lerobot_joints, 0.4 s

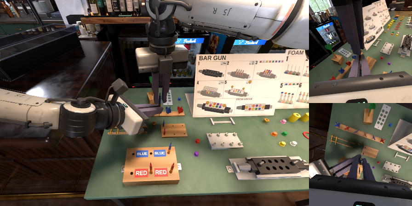R joints 108 11 -93 79 -73 94 -125, 472 -11 1065, 0 0 -100, 22 -98 0, 16. L joints 104 43 -117 133 20 -38 83, 466 -4 1020, 59 -63 -50, -73 -68 0, 7. Torso joints 378. Base. Camera 152 2 1351, 72 1 -69, 2 -100 0
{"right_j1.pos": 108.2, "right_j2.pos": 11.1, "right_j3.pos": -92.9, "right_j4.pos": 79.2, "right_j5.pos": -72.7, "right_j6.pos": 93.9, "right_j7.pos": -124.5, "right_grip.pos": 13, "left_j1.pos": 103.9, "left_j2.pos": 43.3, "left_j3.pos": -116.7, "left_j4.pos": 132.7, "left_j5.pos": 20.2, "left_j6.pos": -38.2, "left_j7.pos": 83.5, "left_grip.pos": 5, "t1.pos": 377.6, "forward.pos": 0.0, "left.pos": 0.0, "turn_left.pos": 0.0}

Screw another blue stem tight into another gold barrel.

{"right_j1.pos": 106.7, "right_j2.pos": 11.4, "right_j3.pos": -90.8, "right_j4.pos": 79.4, "right_j5.pos": -74.3, "right_j6.pos": 95.2, "right_j7.pos": -155.2, "right_grip.pos": 0, "left_j1.pos": 104.1, "left_j2.pos": 43.3, "left_j3.pos": -116.7, "left_j4.pos": 132.8, "left_j5.pos": 20.3, "left_j6.pos": -38.2, "left_j7.pos": 83.4, "left_grip.pos": 0, "t1.pos": 377.1, "forward.pos": 0.0, "left.pos": 0.0, "turn_left.pos": 0.0}
